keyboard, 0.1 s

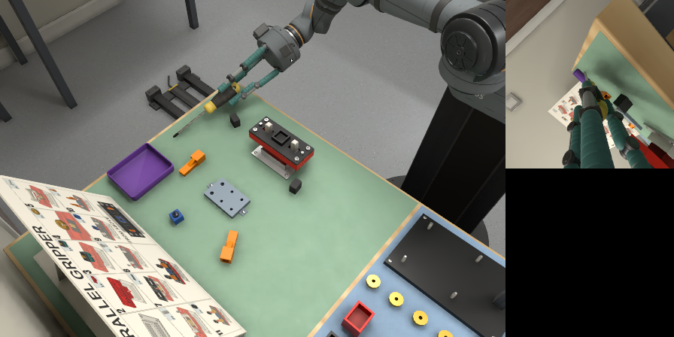R -89 759 759, -77 31 -56, 24 95 19, 35. Base. Camera 809, -3 82 57, 100 3 0

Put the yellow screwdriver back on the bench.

> f4 z3
